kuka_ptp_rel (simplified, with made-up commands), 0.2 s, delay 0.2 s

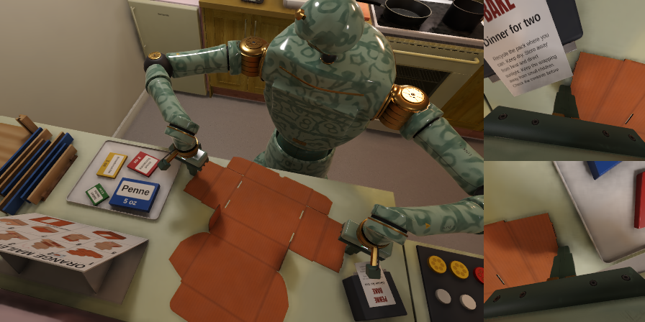R joints 108 56 -87 114 124 -110 93, 533 -258 14, -1 1 -100, 0 -100 -1, 0. L joints 107 59 -85 114 124 -111 92, 530 273 14, -1 0 -100, 1 -100 0, 0. Torso joints 98. Base. Camera 852 73 711, -52 -25 -82, -48 88 4

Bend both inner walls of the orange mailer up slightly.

R: PTP_REL {A1 1.91, A2 -1.01, A3 1.00, A4 -0.16, A5 3.17, A6 0.13, A7 0.97}
L: PTP_REL {A1 2.05, A2 -1.16, A3 0.75, A4 -0.38, A5 3.46, A6 -0.20, A7 1.22}
